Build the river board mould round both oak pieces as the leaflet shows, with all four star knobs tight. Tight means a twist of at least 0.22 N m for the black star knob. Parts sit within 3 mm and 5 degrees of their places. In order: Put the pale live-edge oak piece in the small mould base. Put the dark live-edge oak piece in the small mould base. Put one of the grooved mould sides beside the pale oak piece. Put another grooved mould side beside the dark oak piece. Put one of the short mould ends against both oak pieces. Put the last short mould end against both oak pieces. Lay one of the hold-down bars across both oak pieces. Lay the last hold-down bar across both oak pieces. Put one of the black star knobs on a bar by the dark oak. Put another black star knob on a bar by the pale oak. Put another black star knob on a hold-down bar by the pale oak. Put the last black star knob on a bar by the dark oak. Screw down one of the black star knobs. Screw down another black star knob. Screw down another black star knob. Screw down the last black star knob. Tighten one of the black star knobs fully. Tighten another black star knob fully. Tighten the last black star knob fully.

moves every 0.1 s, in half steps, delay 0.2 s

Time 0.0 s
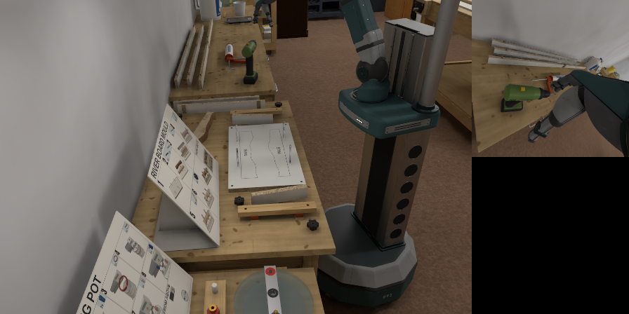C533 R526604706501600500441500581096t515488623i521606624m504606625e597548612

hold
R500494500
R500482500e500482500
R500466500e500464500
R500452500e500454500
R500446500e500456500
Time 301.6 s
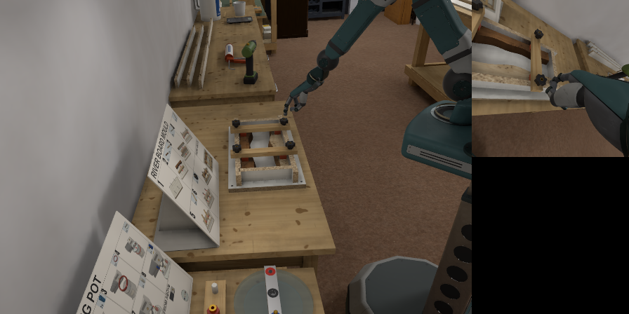C533 R552659568511599492420513558000t533578595i529610621m505540564e618536525

R464490502500496500500
R440490502499492498500
R418494503500490500500
R404498504500490500500
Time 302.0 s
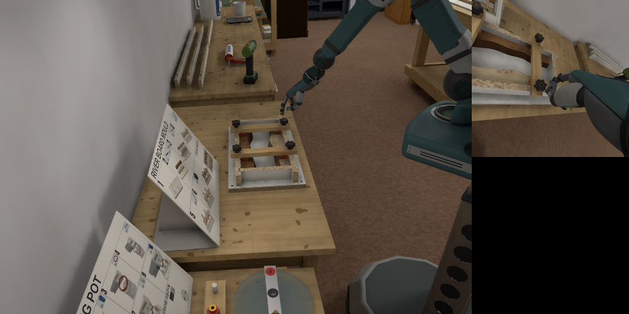C533 R545658568512599492418514556000t533578595i529610621m505540564e615538526

R399500505500490500500
R400504502501492502500
R402508502501492502500
R418514501501494502500
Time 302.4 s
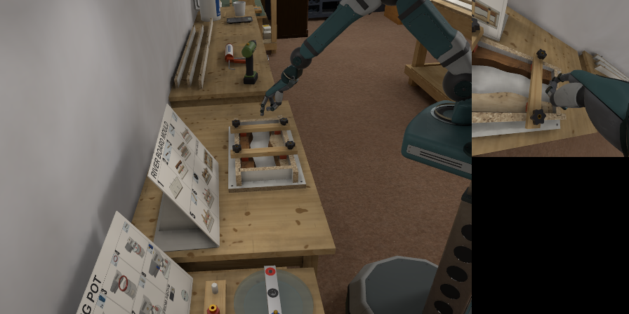C533 R524658570513599493414514549000t533578595i529610621m505540564e604547528

R438518501501496502500
R461524501
R478526501501498502500
R492516499
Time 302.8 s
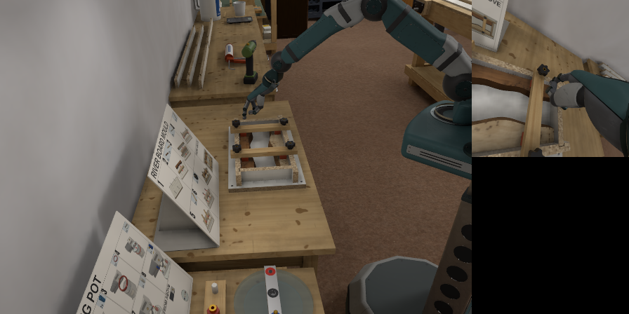C533 R511661570513599493412514546000t533578595i529610621m505540564e597554529

R497504500
hold
hold
hold
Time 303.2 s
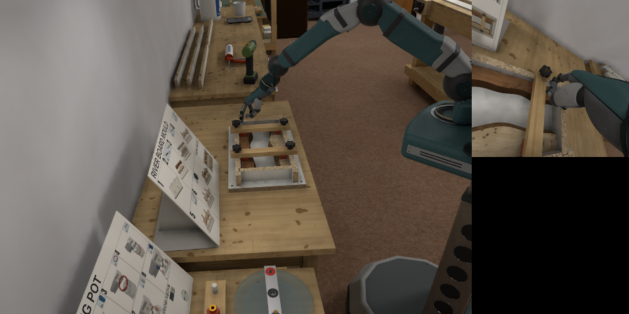C533 R509664570512599494412514546000t533578595i529610621m505540564e595558530

hold
hold
R501500502
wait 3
R503500478500498500500
R504500458500494500500
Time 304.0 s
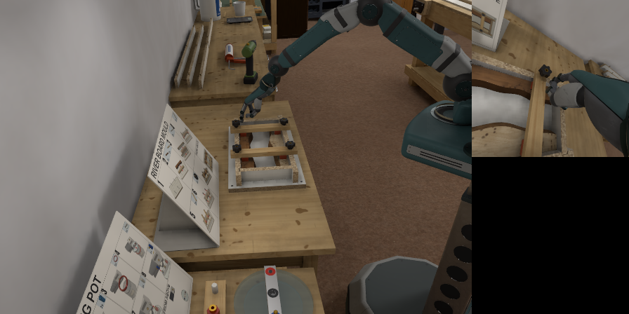C533 R509664570512599494412514546000t533578595i529610621m505540564e595558530

R492498456500492500500
R479498465500494500500
R473502477500496500500
R468502484500496500500
